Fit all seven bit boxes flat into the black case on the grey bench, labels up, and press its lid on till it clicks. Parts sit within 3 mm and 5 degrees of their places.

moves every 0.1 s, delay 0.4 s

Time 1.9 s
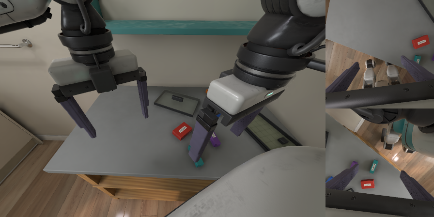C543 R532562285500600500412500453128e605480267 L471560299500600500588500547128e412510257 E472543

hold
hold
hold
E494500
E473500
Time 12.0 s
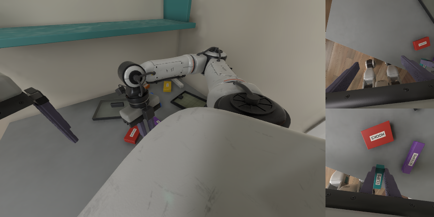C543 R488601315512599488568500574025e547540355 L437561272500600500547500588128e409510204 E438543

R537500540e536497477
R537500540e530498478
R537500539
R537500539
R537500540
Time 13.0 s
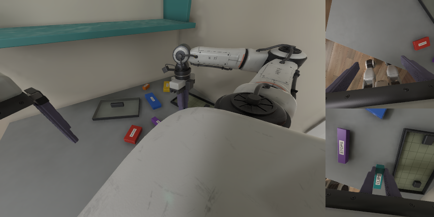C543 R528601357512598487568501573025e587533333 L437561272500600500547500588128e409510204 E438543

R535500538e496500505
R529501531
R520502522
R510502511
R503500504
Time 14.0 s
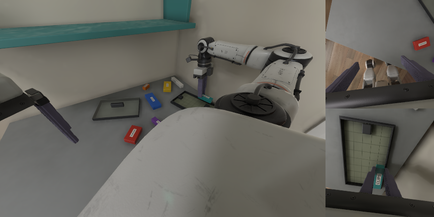C543 R558602388512599488567500574025e589533332 L437561272500600500547500588128e409511204 E438543

R500503500
R500507500
R500512500
R500512500
R500510500
R500508500
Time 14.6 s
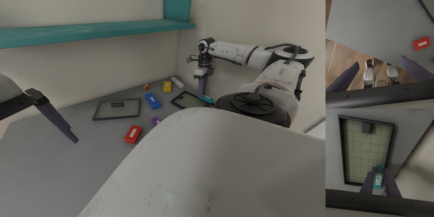C543 R558602388512599488567500574025e589533332 L437561272500600500547500588128e409511204 E438543

R500506500
hold
hold
R500501500
hold
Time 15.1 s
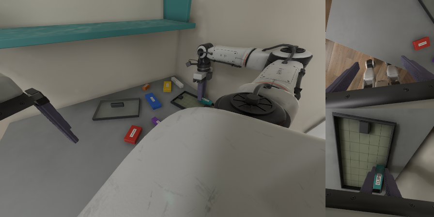C543 R559608388512599488567500574025e589533332 L437561272500600500547500588128e409511204 E438543

R500502500500500500510
R500502500500500500508
hold
R500501500499500500500
hold
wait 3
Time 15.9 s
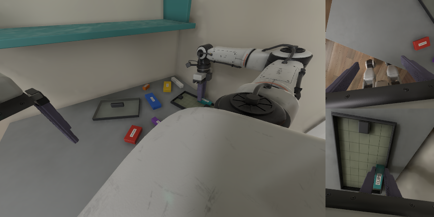C543 R558609388512599489567500574034e589533332 L437561272500600500547500588128e409511204 E438543

R501491500
R499481501
R488481505501499501500
R475488511503498503540e490505511
R462495517504497505540e485506515
R453499521505497506540e481506518
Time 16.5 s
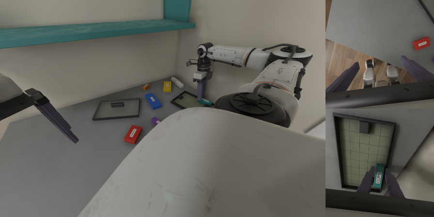C543 R559606388512599488567500574033e589533332 L437561272500600500547500588128e409511204 E438543

R449500522506496506540e478505519
R448500523506496507540e476505519
R448500523506496507520
R449500523505496507500
R449500522505496507500
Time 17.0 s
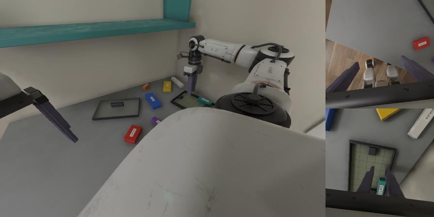C543 R540601396505600495564500577043e583534338 L437560272500600500547500588128e409510204 E438543

R449500522506496507500
R449500522506496507500
R449500523505497508500
R448499523505497508500
R449499522505496508500
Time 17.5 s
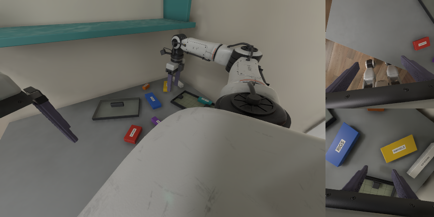C543 R509601410491599506557500582074e565537350 L437560272500600500547500588128e409510204 E438543

R449499522506496507500e464500509
R450500521505496507500
R459501517504497506500
R472504512503498505500
R486503507
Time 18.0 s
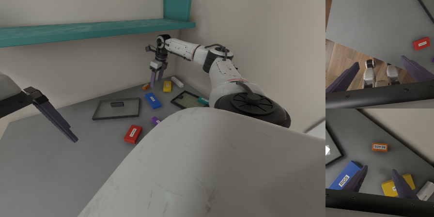C543 R484601421478597512552501586074e549539355 L437560272500600500547500588128e409510204 E438543

hold
R500500501501500500500
hold
R501501500
R502508500
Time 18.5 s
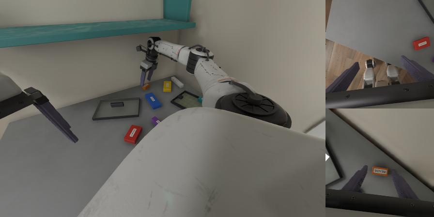C543 R468602428470594516548501588074e533540357 L437560272500600500547500588128e409510204 E438543

R503515501
R503516501
R501512500
R500506500
hold
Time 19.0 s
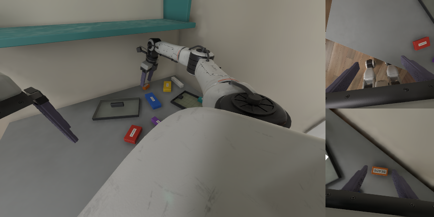C543 R469604428470594516548500588074e534541357 L437560272500600500547500588128e409510204 E438543

hold
R500500500500500500474
hold
hold
hold
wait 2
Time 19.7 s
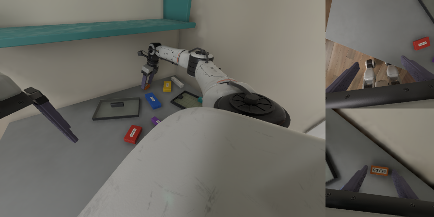C543 R469608428470594516548500588074e534542357 L437560272500600500547500588128e409510204 E438543

hold
R500500500500500500494
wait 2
R500486500
R501473499
R507476496500504500500
R515488492500509500500
R523497488500514500500
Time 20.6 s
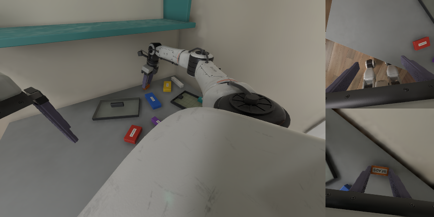C543 R469608428470594516548500588053e534542357 L437560272500600500547500588128e409510204 E438543

R528500486500517500500
R530500485499518500500
R530500484499518500500
R530500484499518500500
R530500484499518500500
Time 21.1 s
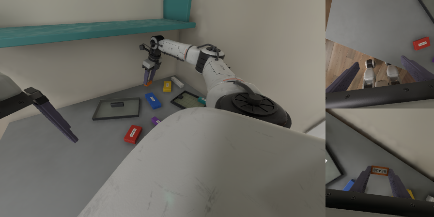C543 R475600425473594521559499581053e545539356 L437560272500600500547500588128e409510204 E438543

R530500484499518500500
R530500484500518500500
R530500484500518500500
R530500484499518500500
R530501484499518500500
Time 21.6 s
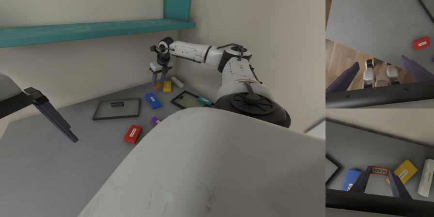C543 R492599416481594529583500556053e563537350 L437560272500600500547500588128e409510204 E438543

R531501484500518500500e520500487
R530500483500518500500
R530500483499518500500
R531500483499518499500
R531500484499518499500
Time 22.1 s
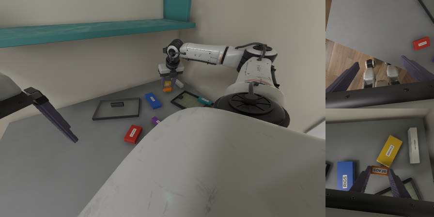C543 R508600408491594534597500525053e576535343 L437560272500600500547500588128e409510204 E438543

R530500483499518500500
R530500483500518500500
R530500483500518500500
R530500483499518500500e514500484
R530500483499518500500e513501484
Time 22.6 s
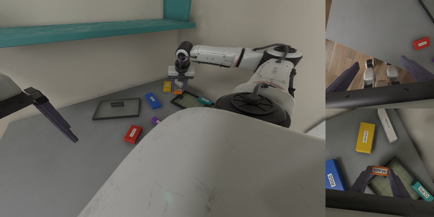C543 R527600398504594534599500488053e588533333 L437560272500600500547500588128e409510204 E438543

R530500483500518499500e512499484
R531500482500518499500
R529500483500518500500
R524501486499515500500
R517502490499510500500
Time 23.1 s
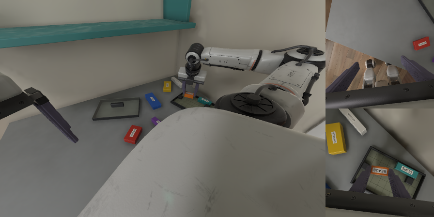C543 R541600389514594531591501458053e594532326 L437561272500600500547500588128e409510204 E438543

R509502494500505499500
hold
R500500500
R499500501499500500500
hold
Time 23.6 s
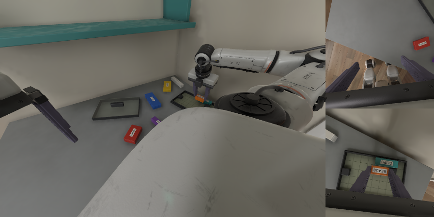C543 R555600381522594526575500434053e599530317 L437560272500600500547500588128e409510204 E438543

R500500500
hold
hold
hold
R501500500
